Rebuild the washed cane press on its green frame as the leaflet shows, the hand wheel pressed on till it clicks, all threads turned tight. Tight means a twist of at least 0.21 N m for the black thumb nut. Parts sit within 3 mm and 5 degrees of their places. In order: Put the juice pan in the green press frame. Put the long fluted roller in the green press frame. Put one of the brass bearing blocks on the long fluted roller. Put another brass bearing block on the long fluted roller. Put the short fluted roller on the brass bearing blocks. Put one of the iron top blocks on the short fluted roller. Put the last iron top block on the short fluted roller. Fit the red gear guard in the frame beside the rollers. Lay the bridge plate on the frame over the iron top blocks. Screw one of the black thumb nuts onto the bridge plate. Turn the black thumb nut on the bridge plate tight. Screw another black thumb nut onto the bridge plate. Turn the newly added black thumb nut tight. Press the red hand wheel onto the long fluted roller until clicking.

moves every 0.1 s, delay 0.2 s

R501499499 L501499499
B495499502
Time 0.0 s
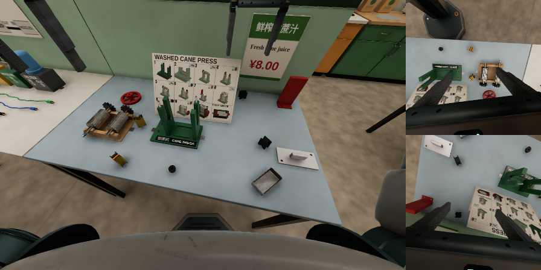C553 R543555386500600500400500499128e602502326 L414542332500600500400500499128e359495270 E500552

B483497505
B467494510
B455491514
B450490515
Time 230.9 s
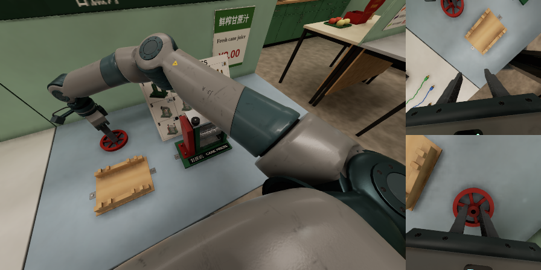C553 R398631345501600500421501561031e480540338 L397567267500600500598500478063e344532211 E474552

R504434498491503508500e522469513
R509433497490504508500
R522439499489504509500
R536447500489504510500
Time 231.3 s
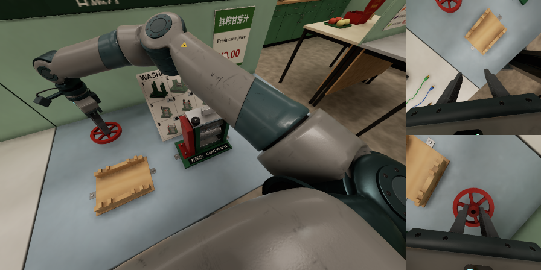C553 R398613345494600494422499563031e486531342 L397567267500600500598500478063e344532211 E474552

R550459503489504511500
R558468504490504511500e580486538
R563475505490504510500e583493534
R564477504490503510500e583498528
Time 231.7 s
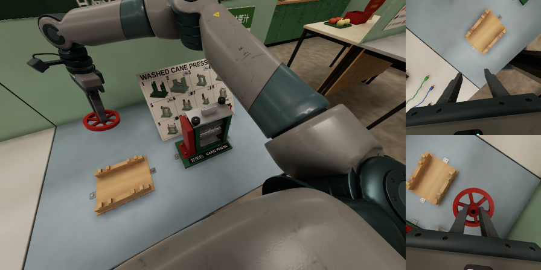C553 R408594345482597483425498567031e505520353 L397567267500600500598500478063e344532211 E474552

R564478504490503510500e584506524
R564479504490503510500e584509518
R564479505490504510500
R565479505491503510500
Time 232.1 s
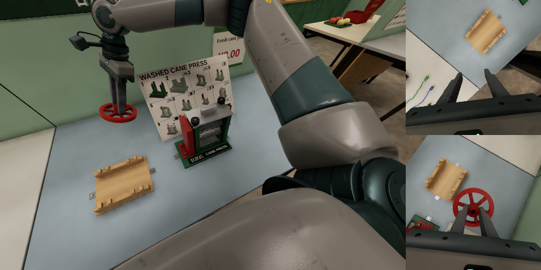C553 R429586347469591473429496570031e535518363 L397567267500600500598500478063e343532211 E474552

R564478505491503510500
R564478505491503510500
R564479505490503510500e579521491
R565479505490503510500
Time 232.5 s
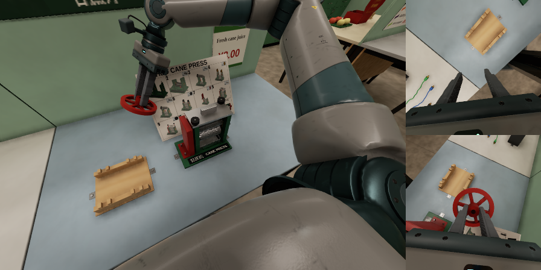C553 R450579349457583466432495574031e565522367 L396567267500600500598500478063e343532210 E474552

R565479505490503510500
R565478505491503510500
R564478506491504510500
R564478506491504510500e562520470
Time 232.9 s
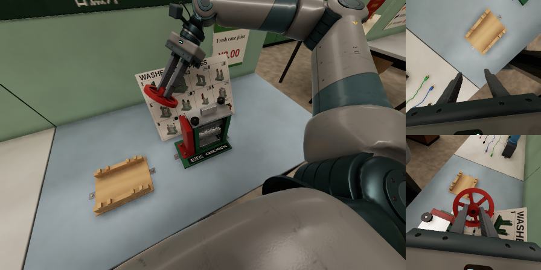C553 R472571351446573459436495577031e592529362 L396567267500600500598500478063e343532210 E474552

R564478506491503511500
R564478505491503511500
R564478505491503511500
R564478506491503510500
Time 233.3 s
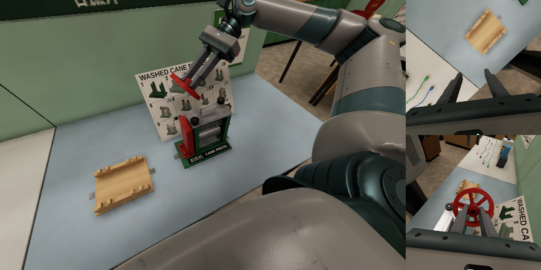C553 R494564354435561455440496580031e615537352 L396567267500600500598500478063e343532210 E474552

R564478506490503510500
R562481506490503511500
R553490505491503510500
R542499504493503510500
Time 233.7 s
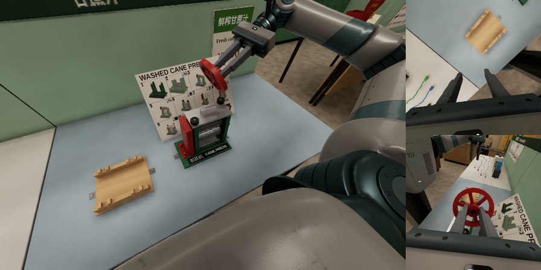C553 R516556356426547452444497583031e632544339 L396567267500600500598500478063e342532211 E474552

R533505503494503509500
R528507503494503508500
R520507502495502506500e509510488 Le500500502
R512507501e505510494
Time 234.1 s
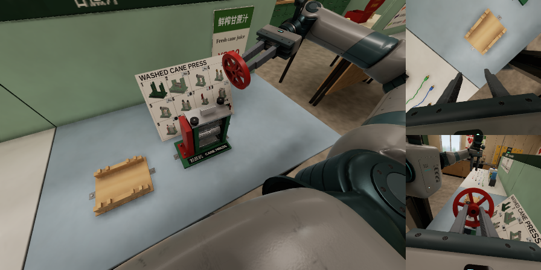C553 R532555358420533451448498585031e641548328 L396567267500600500598500478063e342533211 E474552

R505508499498500502500e502511498 Le499502502
R503507499499500502500e500510498
R502507499498501503500e501511498 Le499502502
R503508499e501512498 Le500498499
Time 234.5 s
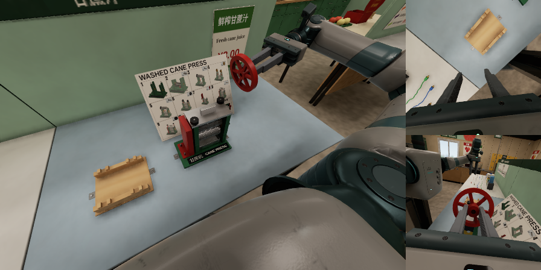C553 R537557359417527451449500586031e644551325 L396566267500600500598500478063e342532211 E474552

R503507499498501503500e500510498
R503508499e501511498 Le500498499
R503507499499500503500e500512498
R503507499499500502500e500512498
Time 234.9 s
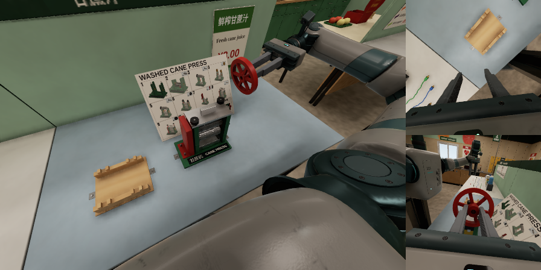C553 R538560359416524451450500587031e645554324 L396567267500600500598500478063e342532211 E474552

R503506499499501502500e500513498 Le500500501
R503506499499501502500e500513498
R503507499498501502500e500513498
R503508499498501503500e500513498
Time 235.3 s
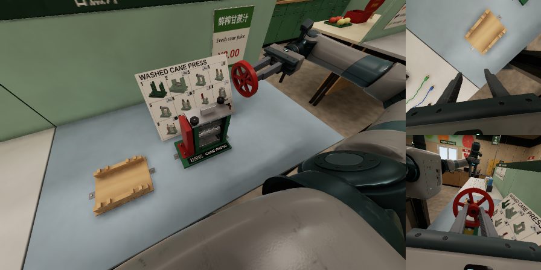C553 R539563359415521452450500587031e645558323 L396566267500600500598500478063e342532211 E474552

R503515499498501504500e500517497
R501525499498501505500e500525495
R501535498497502506500e498535494
R500544499496502508500e495554490
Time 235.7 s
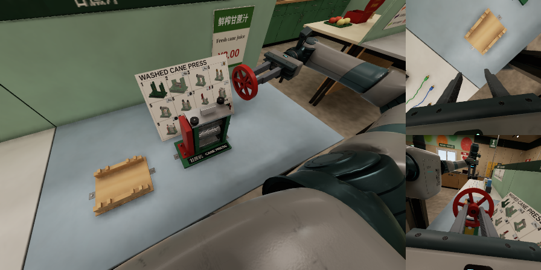C553 R540567360414517452452500588031e646561321 L396567267500600500598500478063e342532211 E474552

R500553499495503510500e488576486
R500558498495503509500e479590483
R500558498496502507500e472591481
R499556498e471574484
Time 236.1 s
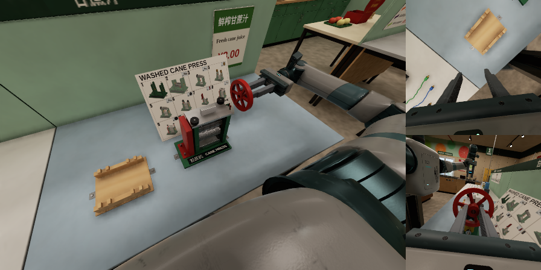C553 R540582360411508454454500589031e645578318 L396567267500600500598500478063e342532211 E474552

R499555499
R499549499
R499542499500500500500
R499528498
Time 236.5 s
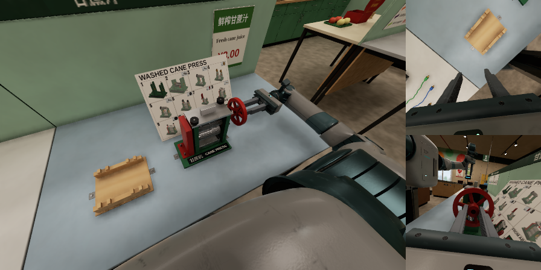C553 R540602360410500456456500590031e636605312 L396566267500600500598500478063e342532211 E474552

R500514498
R500504498
hold
hold
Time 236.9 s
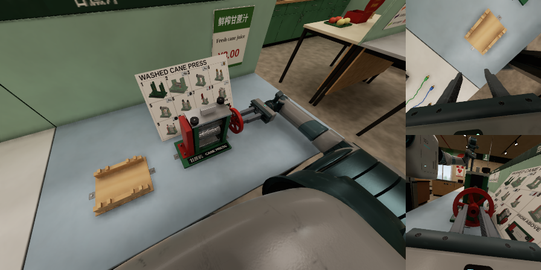C553 R540614360410500456456500590031e633610311 L396567267500600500598500478063e342532211 E474552

hold
hold
hold
R499498498
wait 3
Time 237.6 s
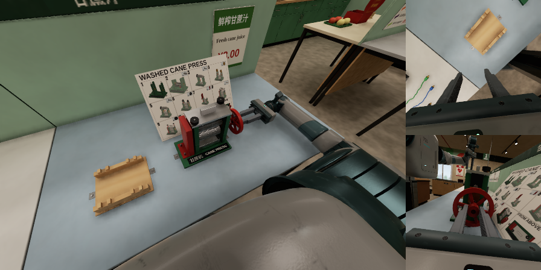C553 R540614360410500456456500590031e633610311 L396567267500600500598500478063e342532211 E474552

R496499497
R493499495
R490499494499501501500
R490498494
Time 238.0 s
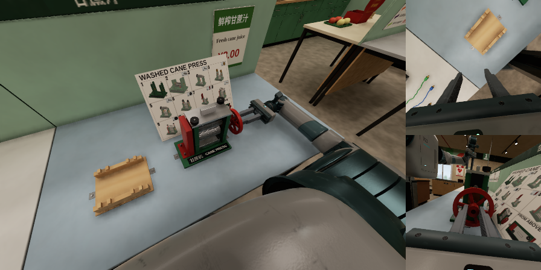C553 R539614359410500456456500590031e633610311 L396567267500600500598500478063e342532211 E474552

R490498494
R491498494
R493499496
hold
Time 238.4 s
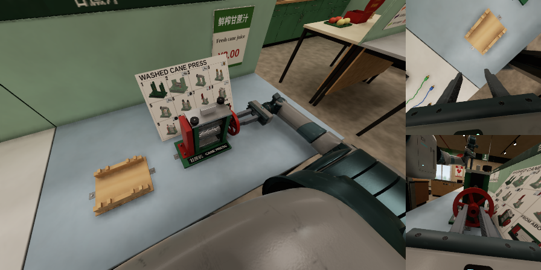C553 R536614358410500457457501590031e632612310 L396567268500600500598500478063e342532211 E474552

hold
R500498499
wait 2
R496498497
R493498496
R490498494
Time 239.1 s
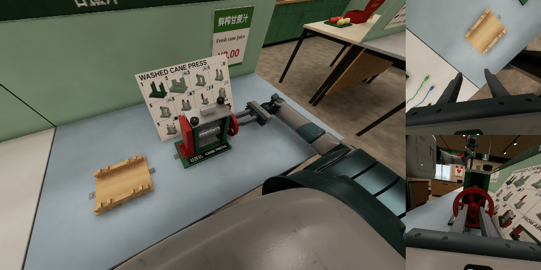C553 R535614357410500456456501590031e632612309 L396567268500600500598500478063e342532211 E474552

R490498494
R491498495
R491498495
R489498494
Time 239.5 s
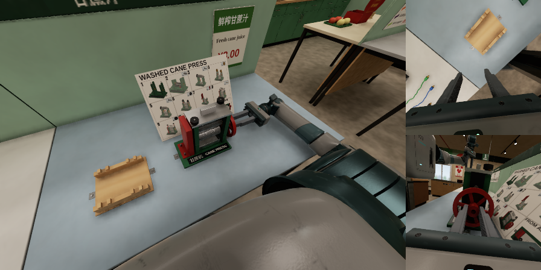C553 R532614356410500456456501590031e631613309 L396567268500600500598500478063e342532211 E474552

R487498493
R487498493500500500500
R488498493
R488498493
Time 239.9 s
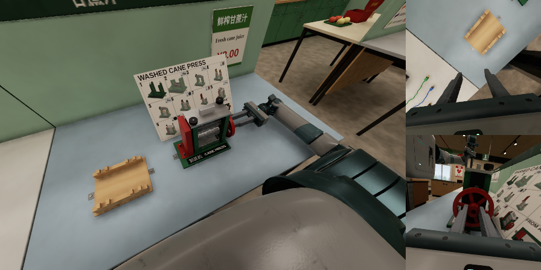C553 R530614355410499456456500590031e630613309 L396566267500600500598500478063e341532210 E474552

hold
hold
R493498496
R498498498
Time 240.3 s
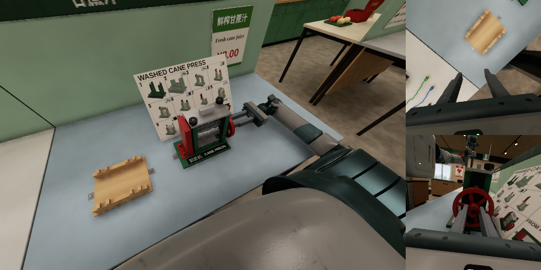C553 R530614355410500456456500590031e630613309 L396566267500600500598500478063e341532210 E474552

R502498500
R506498502
R506498502
hold
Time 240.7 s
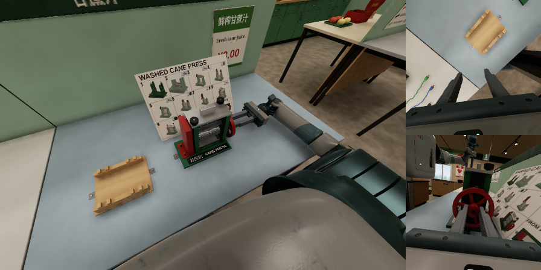C553 R531614355410500456456500590031e631613309 L396567267500600500598500478063e342532210 E474552

hold
hold
hold
R503499501501500500518
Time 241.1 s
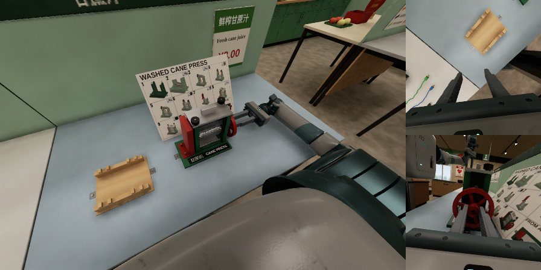C553 R532614356410500456456501590031e632613309 L396567268500600500598500478063e343532211 E474552

hold
hold
hold
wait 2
R503499500
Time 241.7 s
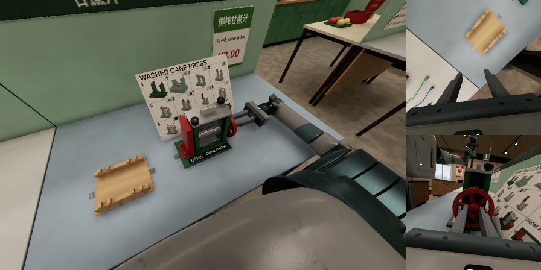C553 R532614356410500456456500590031e631613310 L396567268500600500598500478063e343532211 E474552

hold
hold
hold
hold
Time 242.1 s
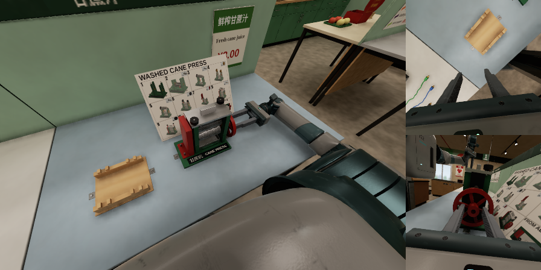C553 R533614356410500456456500590049e631613310 L396567268500600500598500478063e342532211 E474552

hold
R512499505
R524498510500500500513
R536489516
R539479517500500500520
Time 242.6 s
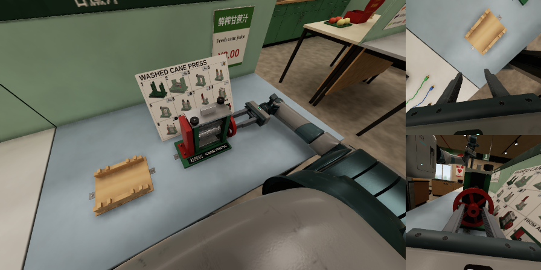C553 R534614356410500456456500590049e632612310 L396567268500600500598500478063e342532211 E474552

R535466516
R528459512500500500510
R520461508
R513469505
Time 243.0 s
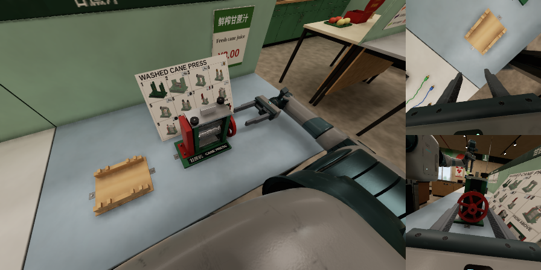C553 R546608363410500456456500590080e635606312 L396567268500600500598500478063e342532211 E474552

R507481502
hold
R501497499
hold
